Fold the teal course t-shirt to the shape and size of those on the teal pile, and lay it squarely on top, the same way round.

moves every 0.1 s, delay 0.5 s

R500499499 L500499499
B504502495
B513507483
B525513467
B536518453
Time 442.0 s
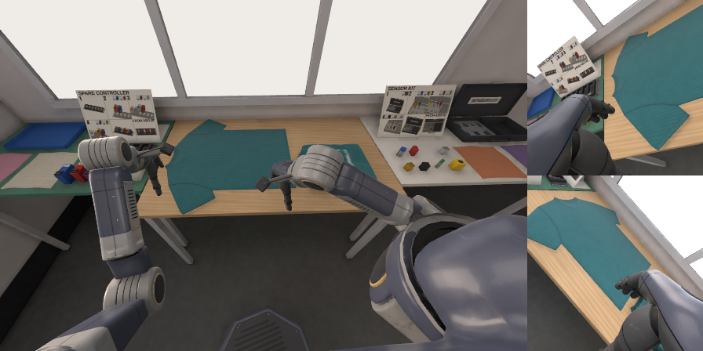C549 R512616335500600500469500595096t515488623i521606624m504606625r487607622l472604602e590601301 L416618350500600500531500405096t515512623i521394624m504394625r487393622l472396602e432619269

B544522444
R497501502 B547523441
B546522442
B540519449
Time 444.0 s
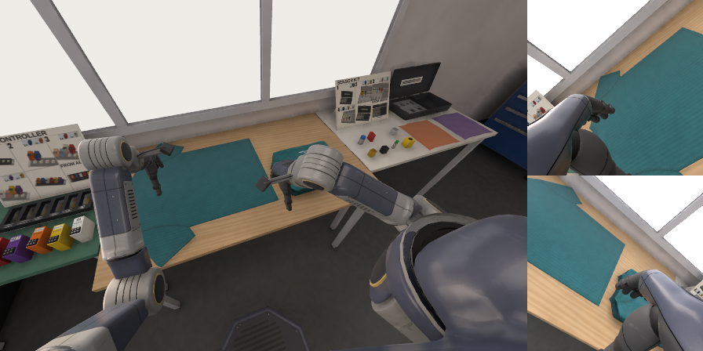C549 R512616335500600500469500595096t515488623i521606624m504606625r487607622l472604602e590601301 L416618350500600500531500405096t515512623i521394624m504394625r487393622l472396602e432619269

R500523499e500522498 L500523499e500521499
R500525498e500523497 L500525499e500522498
R500523498e500522498 L500523498e500521499
R500520499e500520500 L500520498e500520500
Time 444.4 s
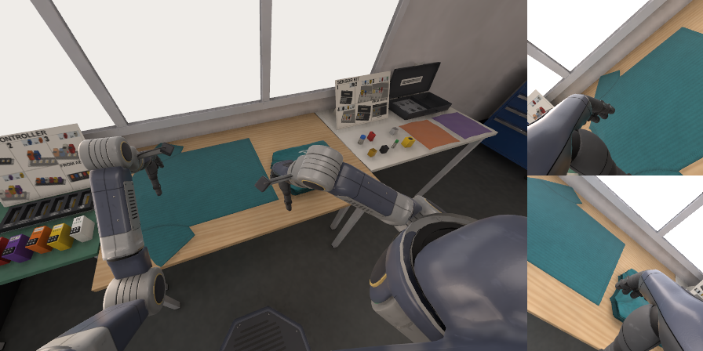C549 R512617335500600500469500595096t515488623i521606624m504606625r487607622l472604602e590601301 L416619350500600500531500405096t515512623i521394624m504394625r487393622l472396602e432619269

R500519499e500520501 L500518499e500519501
R500518499e499519502 L500518499e500519502
R500518499e499520502 L500519499e500519501
R500519499e499520501 L500519499e500520501
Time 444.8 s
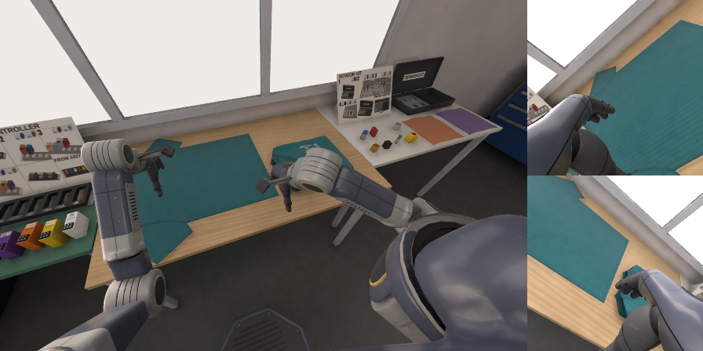C549 R512618335500600500469500595096t515488623i521606624m504606625r487607622l472604602e590602300 L416620350500600500531500405096t515512623i521394624m504394625r487393622l472396602e432620268

R500520498e500521500 L499520499e500520500
R500518498e499519502 L499518498e499519501
R499512499e498515506 L500512498e498516504
R499505499 L500504499
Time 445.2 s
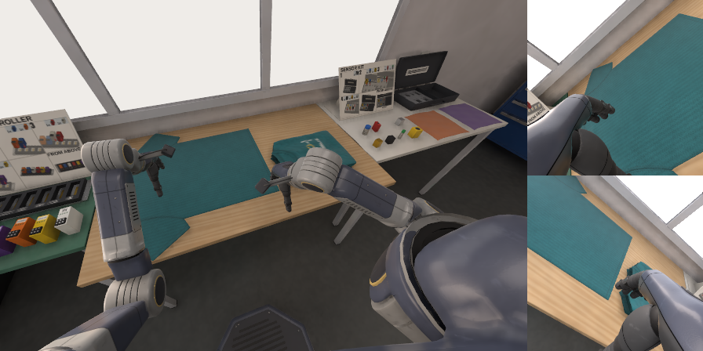C549 R512618335500600500469500595096t515488623i521606624m504606625r487607622l472604602e590601300 L416620350500600500531500405096t515512623i521394624m504394625r487393622l472396602e432619268

hold
hold
hold
hold
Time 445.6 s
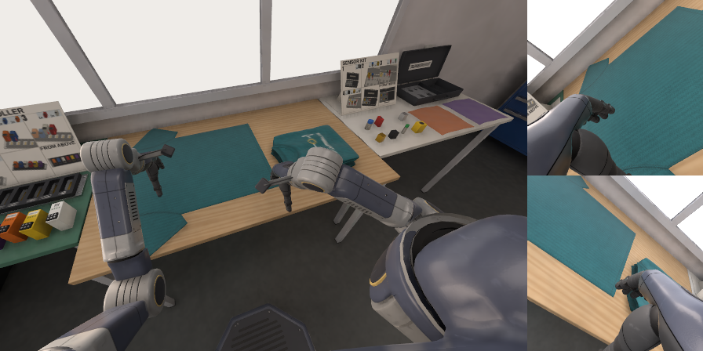C549 R512617335500600500469500595096t515488623i521606624m504606625r487607622l472604602e590601301 L416620350500600500531500405096t515512623i521394624m504394625r487393622l472396602e432619268

R500504506r500498500l500499501 L498504494t500499500r500502500l500501501
R499508513t500507502i500497501m500498500r500496500l500497502 L496508489t500493502i500504501m500502500r500505500l500503502
R498511517t500503501m500497500r500497500l500498501 L494510486t500497501i500503501m500503500r500503500l500502501
R498513519t500507502i500496501r500496500l500497502 L493512484t500489502i500504501r500505500l500504502
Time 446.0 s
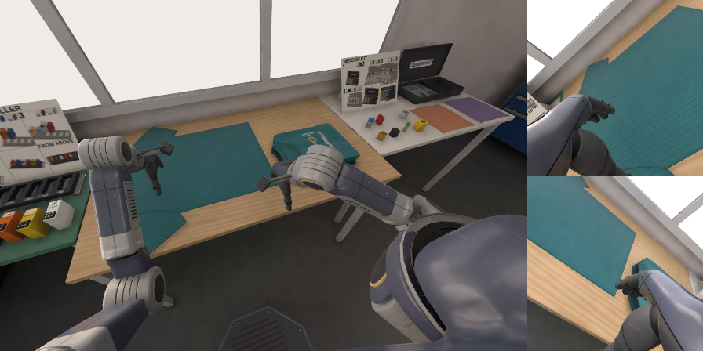C549 R512616335500600500469500595096t515488623i521606624m504606625r487607622l472604602e590601302 L416618350500600500531500405096t515512623i521394624m504394625r487393622l472396602e432619269

R498515522t500520504i500489503m500492501r500496500l500497502 L492514481t500479502i500508502m500506500
R498516525t500504500i500495500m500495500r500495500l500496502 L491515479t500496500i500506500r500505500l500504502
R497517527i500497500m500496500r500495500e497500503 L491516478t500502499m500505500r500505500
R497518528t500497497i500497498m500496499r500495500l500496502e496499505 L490517478t500505498i500501499m500505500r500505500l500504502
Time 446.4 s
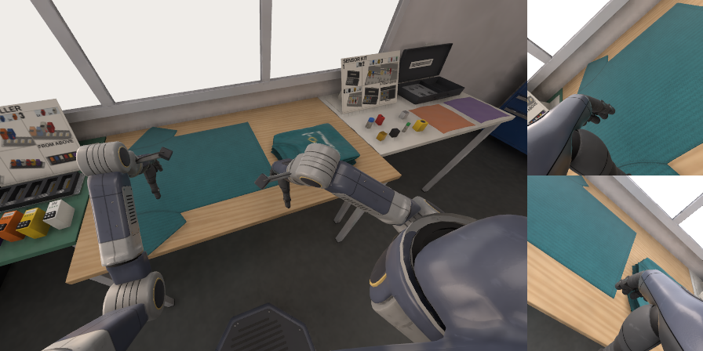C549 R512619339500600499469500595096t515491624i521604625m504605625r488604622l472603603e590602301 L415621347500600500531500405096t515509624i521397625m504395625r488397622l472397603e432621267

R497518529t500499499i500498498m500496500r500495500l500496502e494501505 L490518477i500503500m500505500r500505500l500503501
R498519530t500503500i500497498m500492500r500495500l500496502e493502506 L490518476t500497499i500505500m500508500r500505500l500504502
R498519530t500505500m500495500r500495500l500496502e492501507 L490518477t500495500m500505500r500505500l500503501
R497518529t500509500i500496500m500492500r500495500l500496501e491500507 L490518477t500494500i500507500m500505500r500505500l500506501
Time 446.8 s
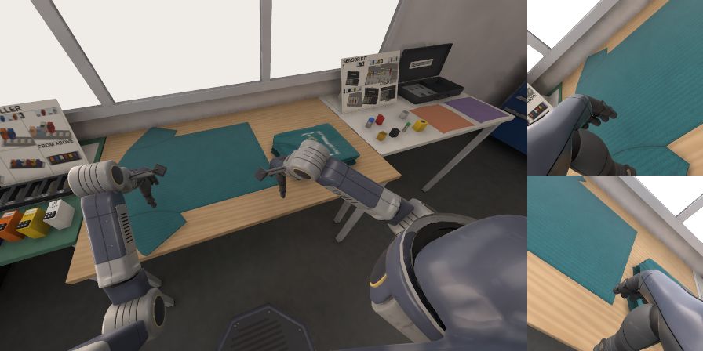C549 R511626350500600499469501595079t515502626i521595627m504599626r488599622l472597606e589603301 L411627339500600500531500405079t515496626i521404626m504401625r488401622l472404607e433626259

R497517527t500504500i500496500m500495500r500495500l500495501e490499508 L491516478t500494500i500504500m500505500r500505500
R498516526t500504500i500492500m500495500r500495500l500494500 L491516479t500495500i500504500m500505500r500505500l500506500
R498514524t500503500i500496500m500495500r500495500 L492515481t500495500i500504500m500505500r500505500l500503500
R498513521i500496500m500495500r500495500l500495500 L493513483t500495500i500504500m500505500r500505500l500504500
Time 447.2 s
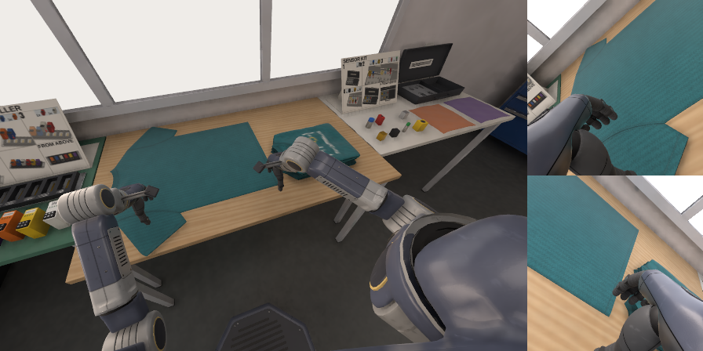C549 R510634364500600499469501595076t515500625i521591626m504592625r488592622l472593608e587603303 L407635330500600500531500405075t515498624i521408626m504408625r488408622l472408608e435630249

R498511518t500504500i500496500m500495500r500495500 L494511486t500495500i500504500m500505500r500505500
R499509514501500500500t500504500i500496500m500496500r500496500 L495508488i500504500m500505500r500504500
R499505507t500504500i500496500 L498504492t500497500i500502500m500501500
Rt500502500i500499500m500499500 Lt500488499i500506500m500503500
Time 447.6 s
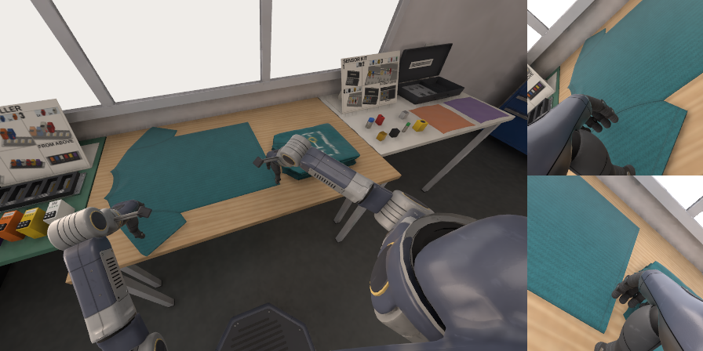C549 R509642376500600499469501595063t515507625i521585626m504586625r488586622l472585609e583603307 L403643321500600500531500405063t515491624i521413626m504414625r488414622l472415609e438633239

R500499499t500510499i500494499m500497499 L500500499t500497500i500502500m500501500
Rt500503500i500498500m500499500 Lt500502500
Rt500499500i500501500m500501500
Rt500496500i500503500m500501500
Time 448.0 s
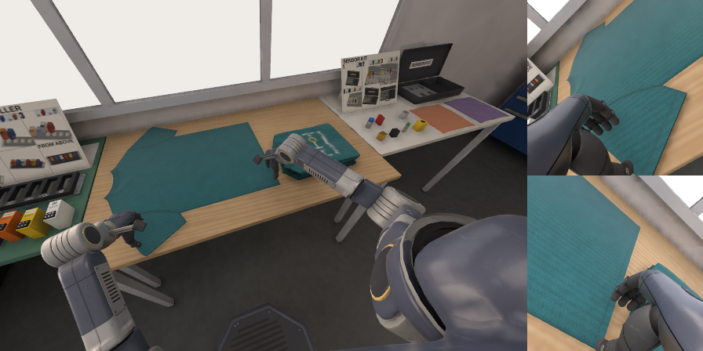C549 R509647383500600499469501595054t515512625i521581626m504580625r488581622l472582609e579603310 L400647315500600500531500405052t515486624i521419626m504420625r488420622l472418609e441634233

Rm500501500 Lt500502500
R500499498
hold
R500499499
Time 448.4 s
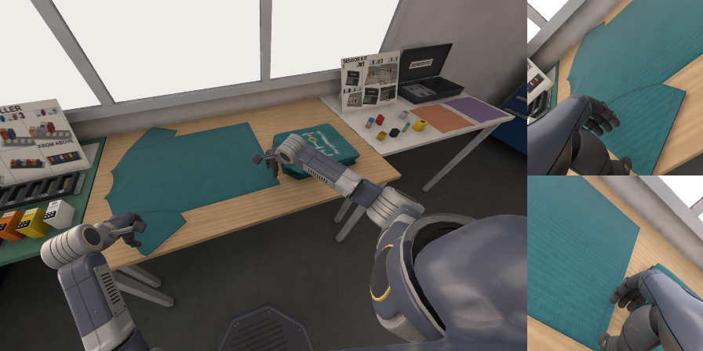C549 R508647384500600500469500595045t515518624i521577625m504578625r488580622l472582609e579603310 L400647315500600500531500405047t515483624i521421626m504421625r488420622l472418609e441635233

hold
hold
R500504500 L500504499
R500509500 L501510499
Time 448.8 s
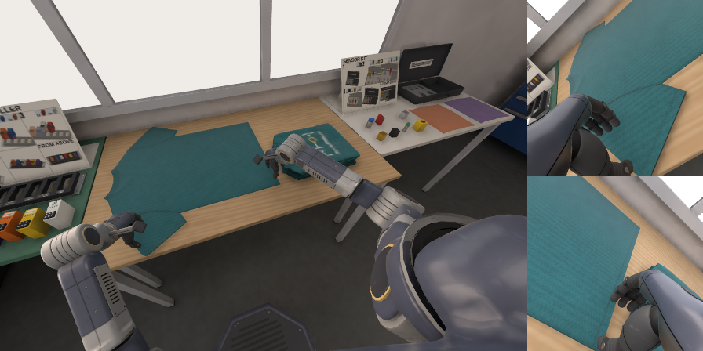C549 R508647384500600500469500595050t515514624i521579625m504579625r488580622l472582609e579603310 L400647315500600500531500405050t515485624i521421626m504421625r488420622l472418609e441635233

R499513500 L501514499
R499515501e497502500 L501515499
R499516502 L501516499
R499515502 L500516500
R499513501 L500514500
R500510500 L501511499
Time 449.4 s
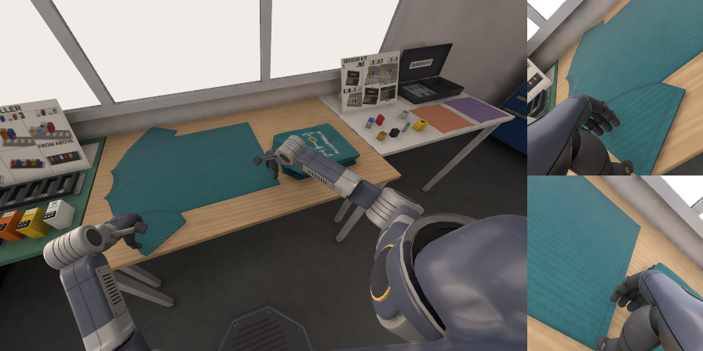C549 R508649384500600500469500595050t515514624i521579625m504579625r488580622l472582609e578604309 L400649315500600500531500405050t515485624i521421626m504421625r488420622l472418609e442635232

R500506500
L500501499
hold
hold
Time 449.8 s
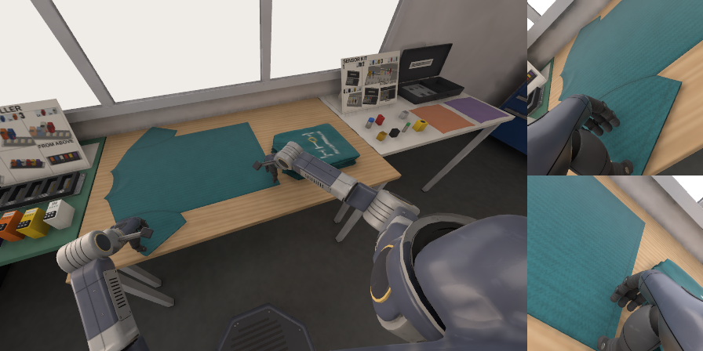C549 R508656385500600500469500595050t515514624i521579625m504579625r488580622l472582609e577605309 L400657315500600500531500405050t515485624i521421626m504421625r488420622l472418609e443635229

hold
hold
hold
L500499499
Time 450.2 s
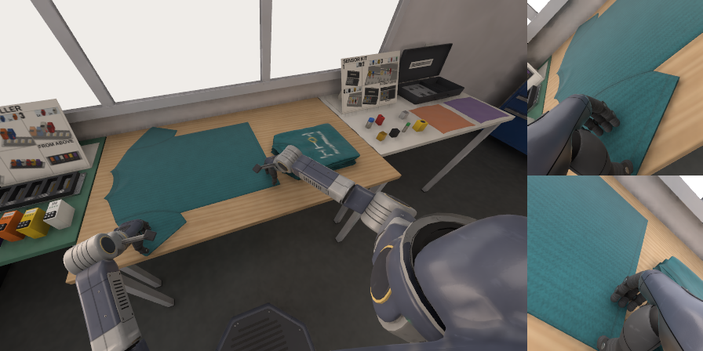C549 R508659385500600500469500595050t515514624i521579625m504579625r488580622l472582609e576606308 L400660315500600500531500405050t515485624i521421626m504421625r488420622l472418609e444635228

hold
hold
R500500499 L500501499
R500502499 L500502499
R500503499 L500503498
R500503499 L500503498
L500503499
L500503499
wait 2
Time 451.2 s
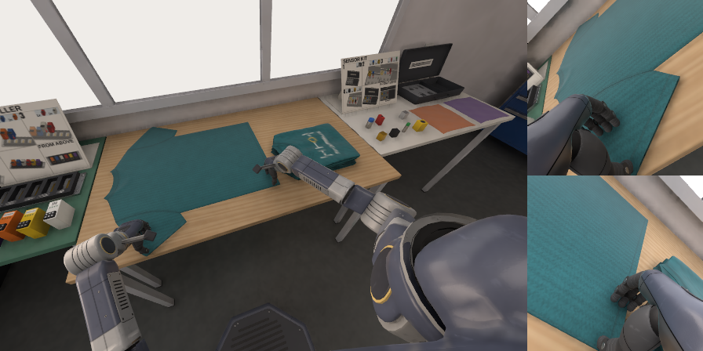C549 R508660385500600500469500595050t515514624i521579625m504579625r488580622l472582609e576607308 L400660315500600500531500405050t515485624i521421626m504421625r488420622l472418609e444635228

Rt500504500i500498500r500494500l500495500 Lt500496500i500502500m500501500r500506500l500506500
Rt501512499i500494500m500498500 Lt500490499i500505499m500502499
Rt501520497i500491499m500495499 Lt501484498i500508499m500504499
Rt501518497i500490499m500494499r500497500l500497500 Lt501485498i500509499m500505500r500503500l500503500
Rt501514497i500490499m500494500r500496500l500496500 Lt501486497i500510499m500506500r500504500l500503500
Rt500504499i500494499m500495500r500495500l500494500 Lt500494499m500505500r500505500l500505500
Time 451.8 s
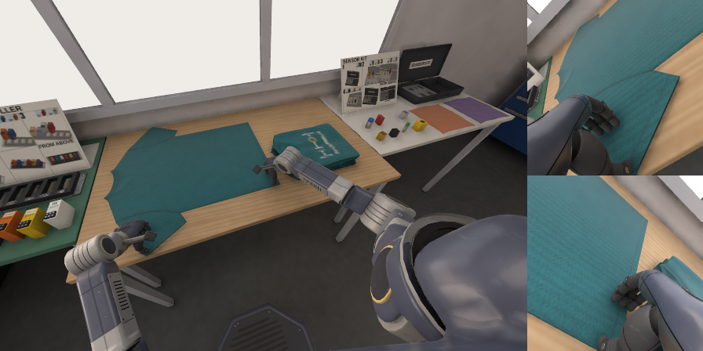C549 R508660386500600500469500595050t515514624i521579625m504579625r488580622l472581609e575607309 L400660316500600501531501405050t515486624i521421625m504421625r488420622l472418609e444635228

Rt500498501i500497500r500494500l501494500 Lt500498500m500504500r500505500l500505500
Rt499495502r500495500l501495500 Lt499503501i500502500r500505500l500505500
Rt499495502m500499501 Lt499504502l500504500
Rt499494502i500501501m500500501r500501500l500501500 Lt499505502i500501501m500501501r500503500
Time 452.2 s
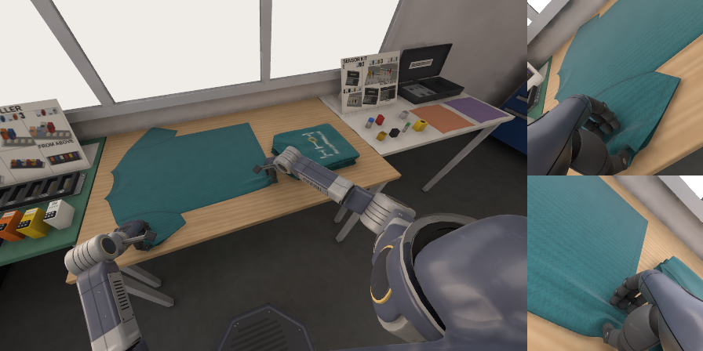C549 R508660386500600500469500595025t516533622i521571624m504574624r488574622l472576609e575607308 L400660315500600501531501405029t516470622i521427625m504425624r488427622l472425609e444635228

Ri500502501m500502501r500499500l499500500 Lt500499500i500503500m500502500l500502500
Rt500502500i500499500m500500501l500499500 Lt501496499i500504500m500503500r500502500l500502500
Rt501510498i500496500m500498500 Lt501489497i500508498m500505499r500502500
Rt501517495i500492498m500496499 Lt501490497l500502500
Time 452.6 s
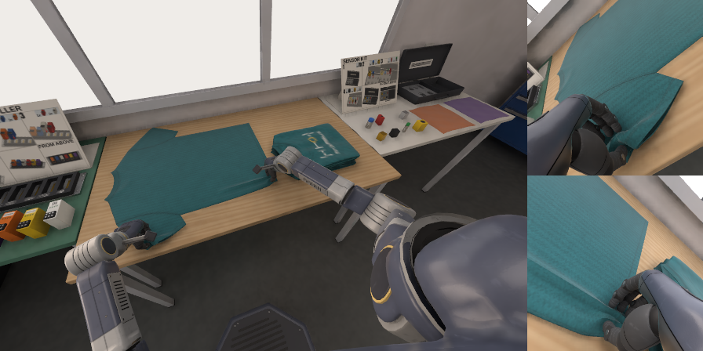C549 R508660386500600500469500595021t516533622i521568624m504570624r488567622l473569609e575607308 L400660315500600501531501405021t516467622i521432624m504430624r488433622l472431609e444635228

Rt502524491i500487497m500493498r500498500l500498500 Lt501484495i500511497m500506499r500502500
Rt502519492i500488496m500493498r500497500l500497500 Lm500505499r500502500l501502500
Rt502516493i500489497m500493499 Lt502484493i499511497m500506499r500503500l501503500
Rt502513494r500497500l500497500 Lt501488494m500505499r500503500l500503500
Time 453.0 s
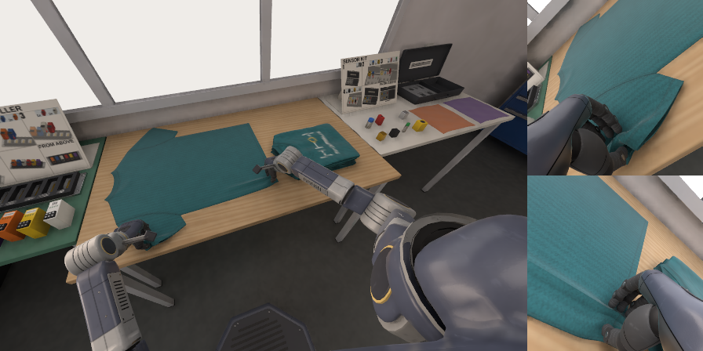C549 R508660386500600500469500595024t515530623i521568625m504570625r488566622l472568609e575607308 L400660315500600501531501405019t516467623i521434625m504432624r488435622l472434609e444635228

Rt502518491i499486495m500494498 Lt502485493i499512496m500505499r500503500l500503500
Ri499485495m500493498r500497500l500497500 Lm500504499r500503500l500503500
Rt503521489i499483494m500492497 Lt503481491i500516495m500505499r500503500l500503500
Rt503521488r500498500l500498500 Lt503482491
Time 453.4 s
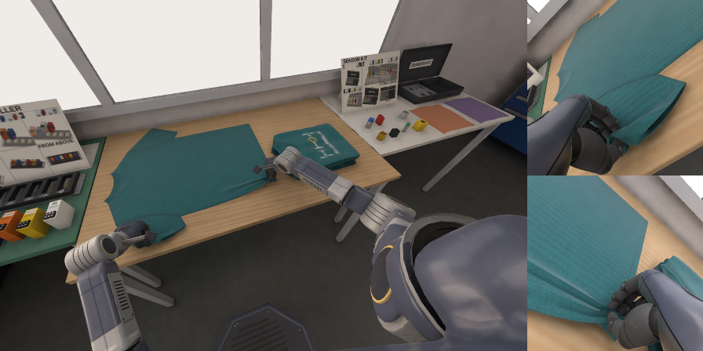C549 R508661386500600500469500595001t516546619i521562624m504564623r488564622l472566609e576607308 L400661315500600500531500405001t517455619i521441623m504439623r488438622l472436609e444635227

Rt503522487i499481493m500492497r500498500l500498500 Lt503479488i499518493m500506498r500502500l500502500
Rt503522487m501491497 Lt503478488i498519493m500507498r500503500l500503500
Rr500498500 Lt503477487
Rt503523487l500499500 Li499520492
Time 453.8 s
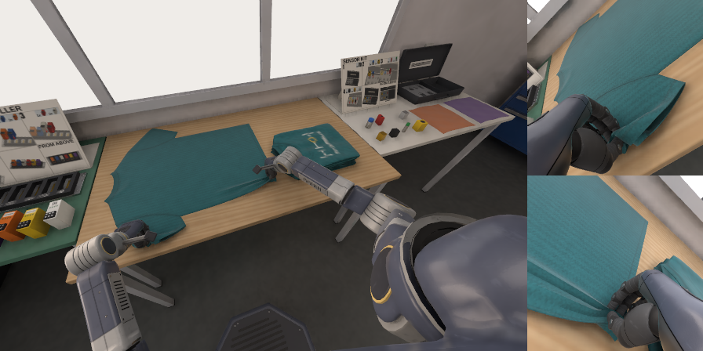C549 R508661386500600500469500595000t516547619i521562624m504562624r488561622l472563609e575607308 L400660315500600500531500405000t516454619i521440624m504442623r488442622l472440609e444635228

Ri499480493 Lt504475486i500521491m501508497r500502500l500502500
Rm500491497l500499500
Rt503524486i499480492r500499500
Ri499480492m500490496r500498500l500499500 Lt503476486i494519492m500508496r500501500l500501500
Rt503525486i499479492l500499500 Lm500509496r500501500
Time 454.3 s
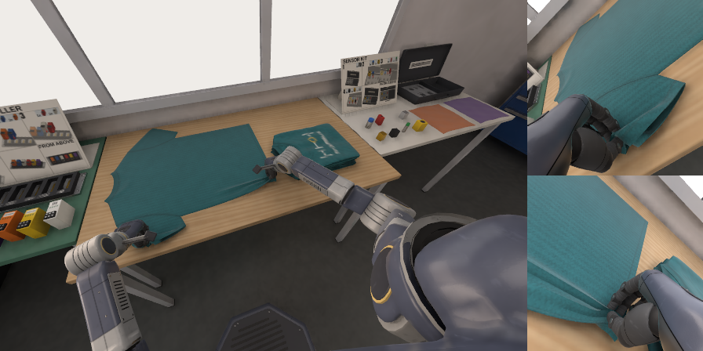C549 R507660386500600500469500595000t517547620i521562625m505562624r488558622l472560609e575607308 L400660315500600500531500405000t515454620i520441625m504444624r488445622l472444609e444635228

hold
R500501498l500499500 L500501498i498521491
R500497496t503526485m500489496r500499500l500499500 L500498496
R501493495 L500494495
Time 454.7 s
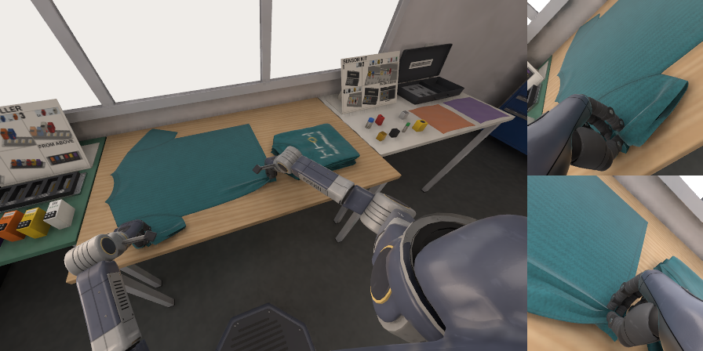C549 R508660386500600500469500595000t517547620i521561625m505561625r488558622l472559609e576607308 L400660315500600500531500405000t517452620i527444624m505444624r488447622l472445609e444635228

R501490495i496479491 L500490494r500501500l501501500
R502489494r500499500l500499500 L501489494t506476487
R503492492t503527485i497478491 L502493491
R504495489e507500496 L503496489t506476486
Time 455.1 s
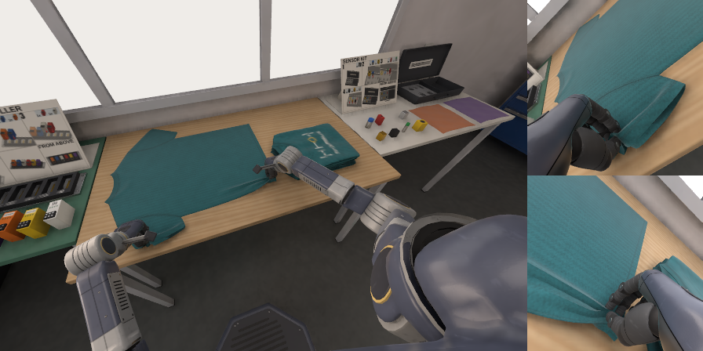C549 R508660386500600500469500595000t517547621i524561626m505561625r488556622l472558609e575607308 L400660315500600500531500405000t513451619i520442625m503444624r488448622l472446609e444635228

R505496486e509501493 L504497486i499523490m501510495l500501500
R506496484t503527484i498477490m500489495r500499500l501499500e509503490 L504496483t506476485r500501500
R506496483i498476490e508504489 L505496482
R506496483e508504490 L505497483t506475485m502511495
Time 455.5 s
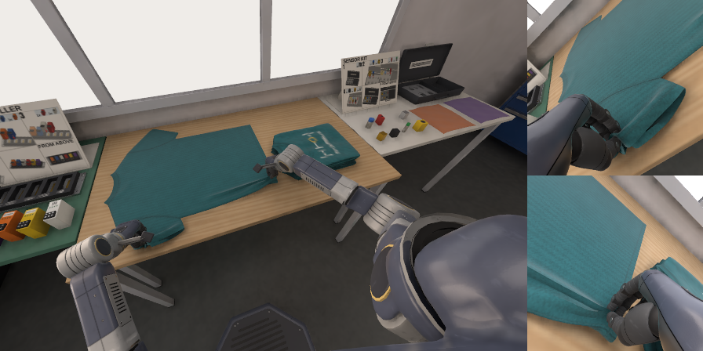C549 R508656383500600500469500595000t516547621i520561626m504560625r488555622l472557609e577607307 L401656313500600500531500405000t513451620i520442625m503444625r488449622l473447609e445635227

R505497486 L504497486
R504498489 L503497489
R502498494
hold
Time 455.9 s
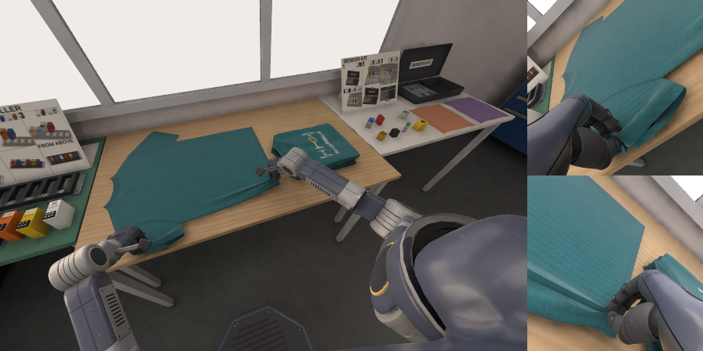C549 R511655377500600500469500595000t515548621i517562626m504560625r488554622l472556609e581608304 L403655306500600500531500405000t514451620i522442626m503444625r488449622l473447609e447635223

L500500499
hold
hold
hold
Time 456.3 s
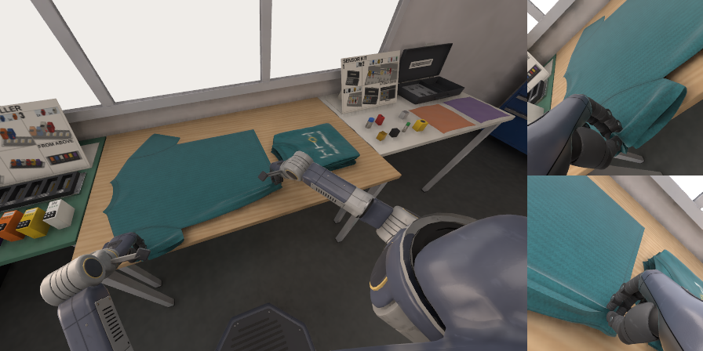C549 R513654372500600500469500595000t517548621i521562626m503559625r488554622l473556609e584609300 L404654302500600500531500405000t515451620i523443626m505444625r488450622l473448609e450635219

hold
R502499495 L501500495
R503499490 L502500490
R504500487 L504499486
R504500486 L505499484
R505499485 L505500483
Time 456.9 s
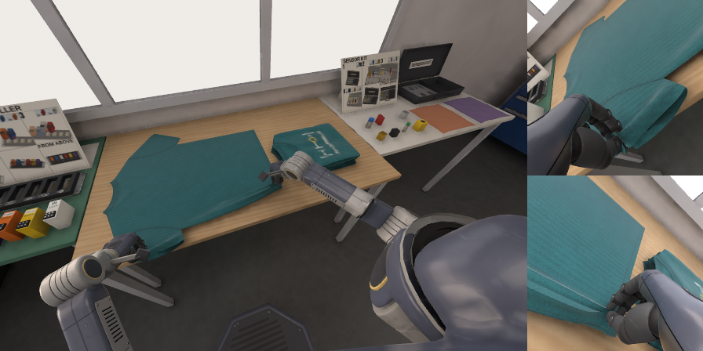C549 R513654372500600500469500595000t517548621i521562626m503559625r488554622l473556609e584609299 L404654301500600500531500405000t515451620i523443626m505444625r488450622l473448609e450635218

R505499483 L505500482
R505500481e507503487 L505500481
R506500481e507502486 L506500480
R506499481e506503485 L506499480
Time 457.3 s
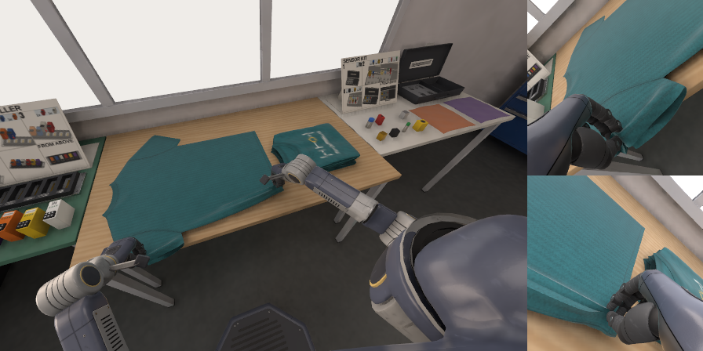C549 R514654368500600500469500595000t517548621i521562626m503559625r488554622l473556609e585610297 L406654297500600500531500405000t515451620i523443626m505444625r488450622l473448609e452634215

R505499481e506503485 L506499479
R505500482 L506500480
R505500483 L506500481
R505500484 L505500483
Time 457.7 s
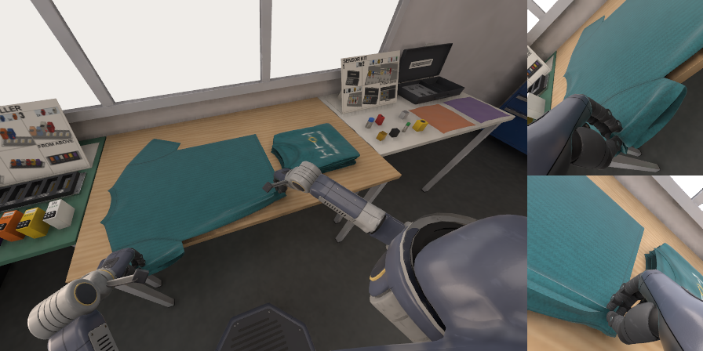C549 R516653362500600500469500595000t517548621i521562626m503559625r488554622l473556609e588612291 L408654290500600500531500405000t515451620i523443626m505444625r488450622l473448609e457632209

R505499485 L504500485
R504499487 L504500487
R503500490 L503500489
R501500494 L501500493
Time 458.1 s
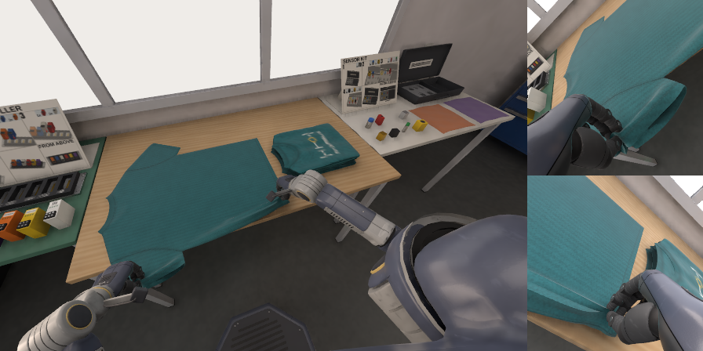C549 R519654353500600500469500595000t517548621i521562626m503559625r488554622l473556609e590614284 L411654281500600500531500405000t515451620i523443626m505444625r488450622l473448609e463629201

hold
R500499499
hold
hold
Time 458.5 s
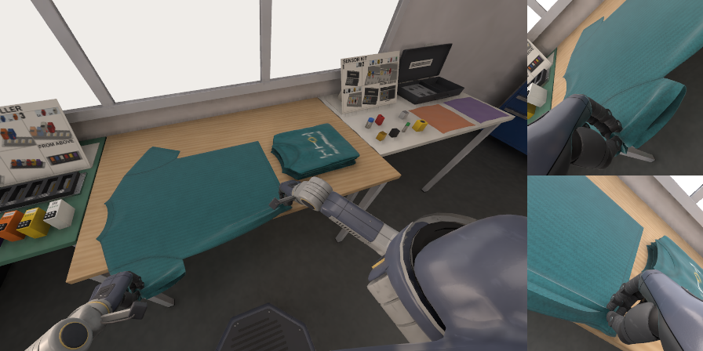C549 R520654348500600500469500595000t517548621i521562626m503559625r488554622l473556609e592615278 L413654275500600500531500405000t515451620i523443626m505444625r488450622l473448609e468625196

hold
R500498499499500500500 L500494499
R500497499498500499500 L500489499501500500500
R500497500497500498500 L500486500
R500498501496500499500 L499485502501500500500
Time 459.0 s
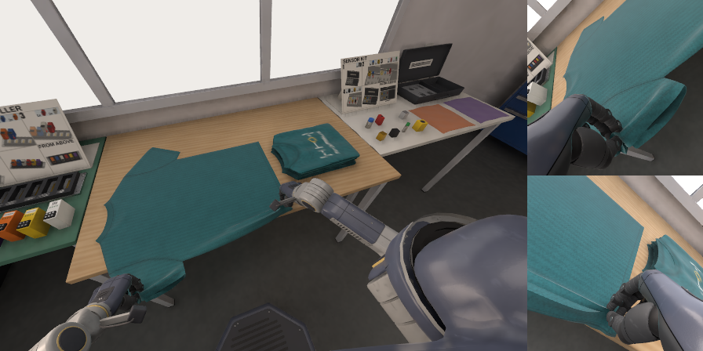C549 R520654347500600500469500595000t517548621i521562626m503559625r488554622l473556609e593615277 L413654274500600500531500405000t515451620i523443626m505444625r488450622l473448609e469624195

R500497501496500499500 L498484503
R499497501496500498500 L498483504501500500500
R498496501496500498500 L498482506501500501500
R499496502495500499500r500499500 L497482508
